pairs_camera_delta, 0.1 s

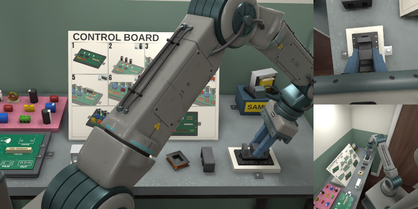R 259 114 990, -44 76 48, -3 -54 84, 26. Camera 672, 3 -84 -54

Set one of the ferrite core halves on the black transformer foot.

position x=+0 y=+6 z=+4 rotation rx=+0.3 ry=+0.2 rz=+0.6 grip=-26
